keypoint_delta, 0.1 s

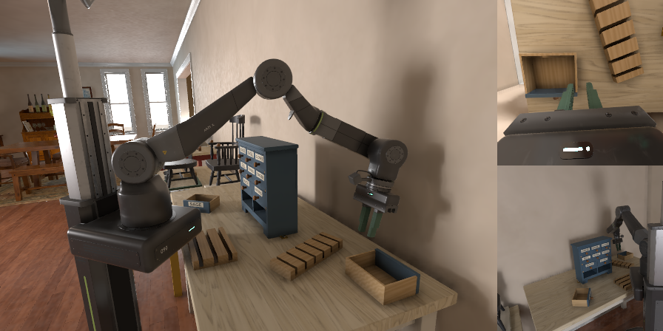R 319 357 708, -22 98 -4, -39 -5 92, 24. Base. Camera 1252, -1 21 98, 100 4 0

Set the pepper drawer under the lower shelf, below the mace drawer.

R517517501494496489500500491
